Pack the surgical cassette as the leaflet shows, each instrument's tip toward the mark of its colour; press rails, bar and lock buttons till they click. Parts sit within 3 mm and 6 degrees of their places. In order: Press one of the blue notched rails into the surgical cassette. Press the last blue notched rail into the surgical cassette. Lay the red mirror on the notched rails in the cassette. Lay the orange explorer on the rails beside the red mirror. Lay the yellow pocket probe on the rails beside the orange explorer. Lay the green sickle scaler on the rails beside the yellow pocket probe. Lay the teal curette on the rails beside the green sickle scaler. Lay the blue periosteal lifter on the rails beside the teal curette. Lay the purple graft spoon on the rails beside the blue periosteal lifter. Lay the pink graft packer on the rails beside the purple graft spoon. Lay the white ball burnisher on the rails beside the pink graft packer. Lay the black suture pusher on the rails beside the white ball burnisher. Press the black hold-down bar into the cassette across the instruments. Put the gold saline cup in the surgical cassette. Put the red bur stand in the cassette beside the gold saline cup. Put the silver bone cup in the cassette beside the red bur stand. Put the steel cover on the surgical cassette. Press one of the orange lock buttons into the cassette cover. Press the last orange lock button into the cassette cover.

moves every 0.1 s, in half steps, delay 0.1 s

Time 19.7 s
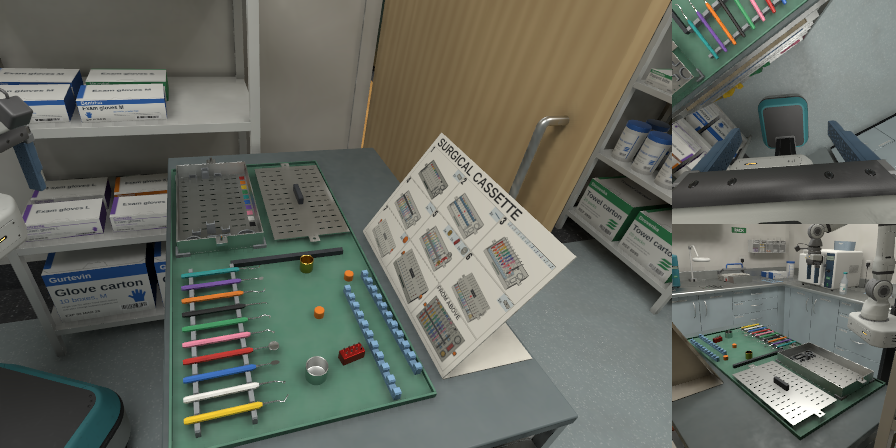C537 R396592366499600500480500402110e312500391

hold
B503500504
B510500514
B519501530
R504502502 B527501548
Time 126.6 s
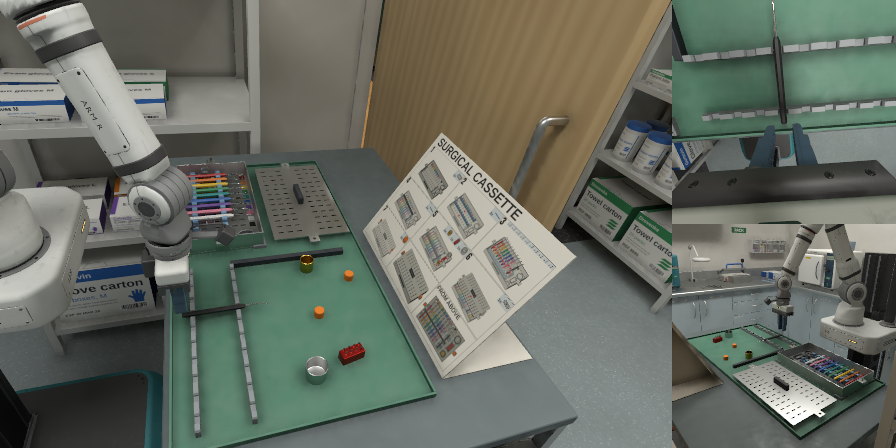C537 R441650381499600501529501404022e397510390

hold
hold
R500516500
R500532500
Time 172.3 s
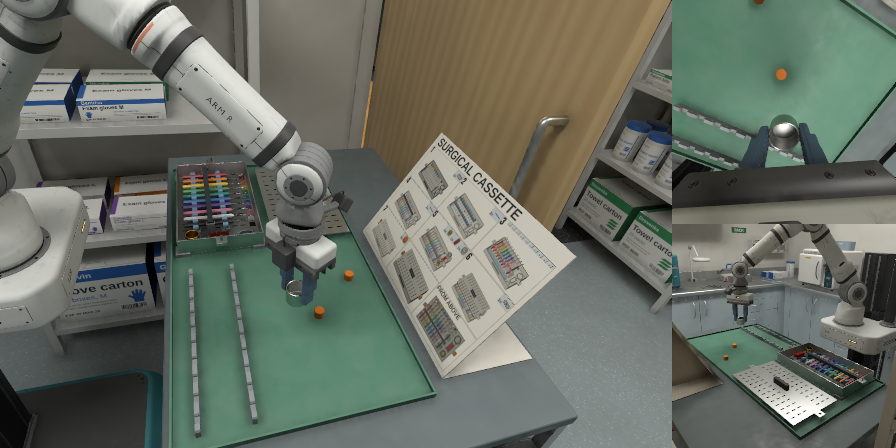C537 R490634382499600500577501437037e414519392

R451500601500486500500
R451500601502486501500
R451500599502486501500
R450500598502486501500
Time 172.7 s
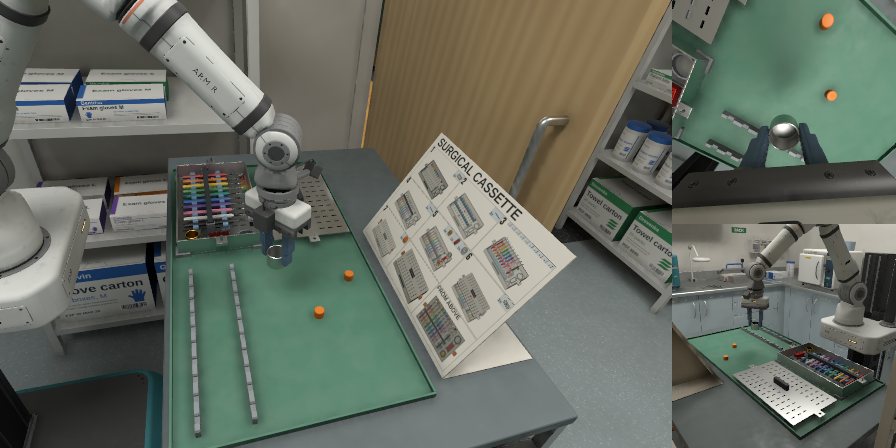C537 R479634404499600500584501446037e407514402

R449500600500486500500
R451498601500486500500
R451500599502484501500
R451506599502484501500
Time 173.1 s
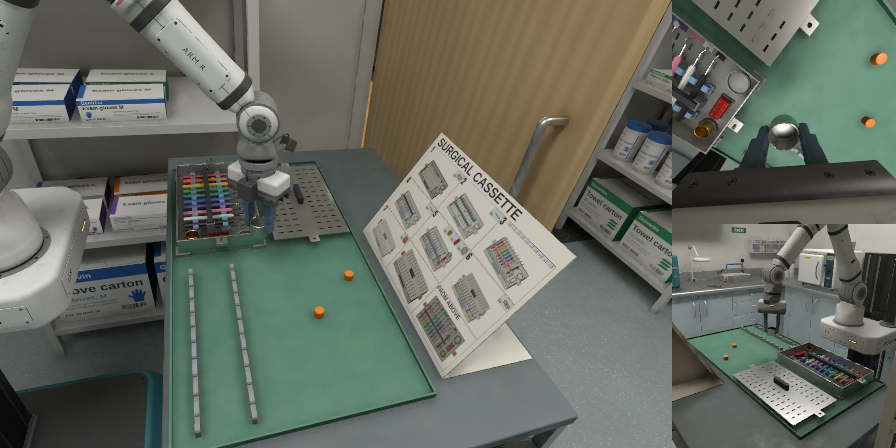C537 R468634426499600499589500455037e401512411

R452520592502486501500
R470552561502492501500
R489580528502496501500
R499576506
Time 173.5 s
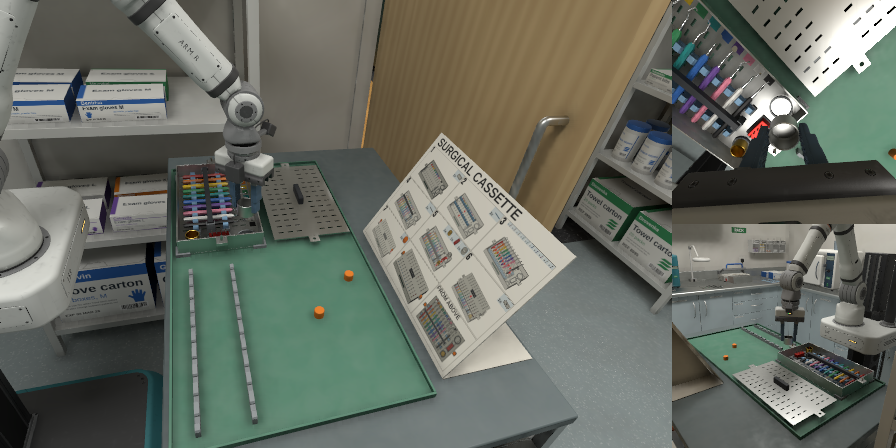C537 R460642442499600499593501463037e404515419

R499554502
R498532499
R501518498
hold
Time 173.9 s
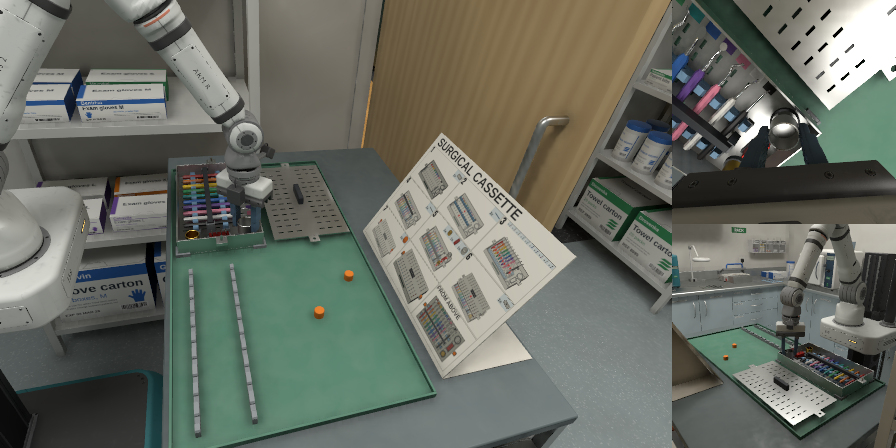C537 R460653442499600500593501463037e409519421

R500500500
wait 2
R500500500
hold
R498502499
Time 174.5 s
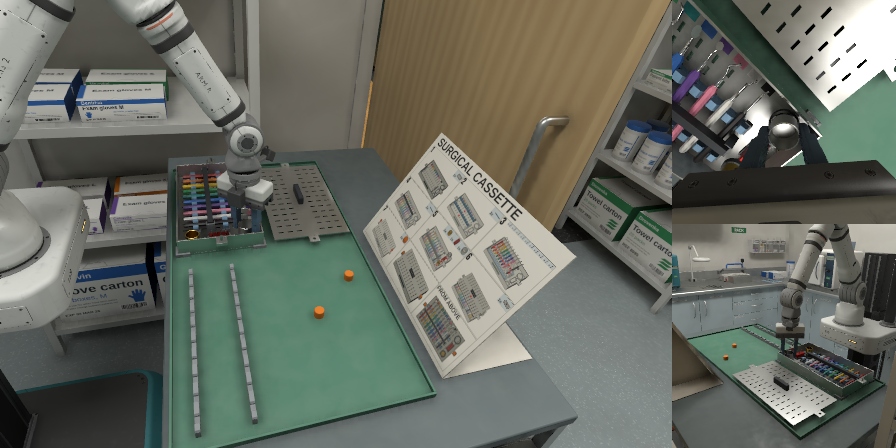C537 R460654442499600500593501463037e409519421

R498506499
R500510500
R500512500
R500512500
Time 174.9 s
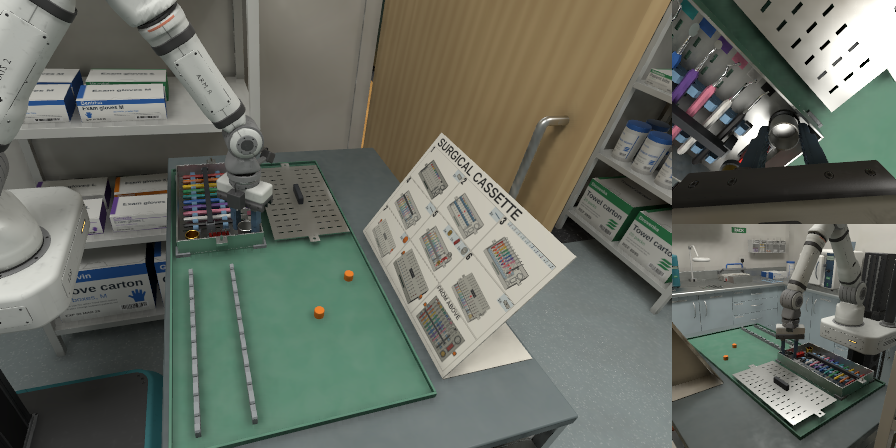C537 R460655442499600500593501463037e411520421

R500508500
R500504500
hold
hold
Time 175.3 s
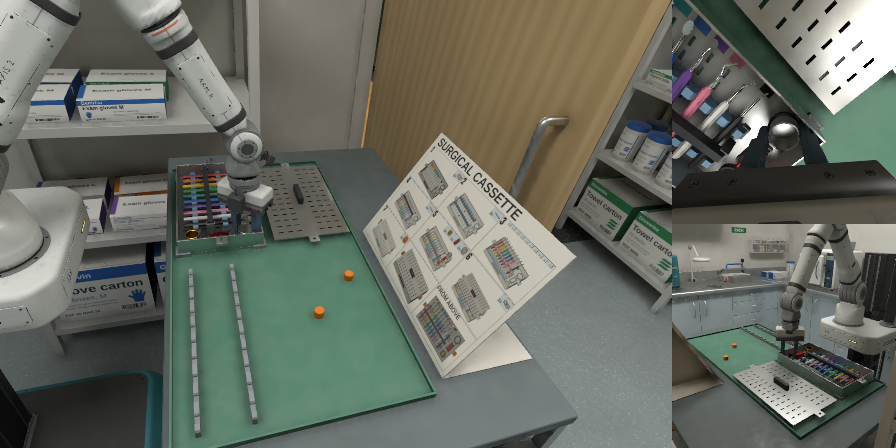C537 R460657442499600500593501463037e411520422

R500502500500500500510
R500502500500500500504
hold
hold
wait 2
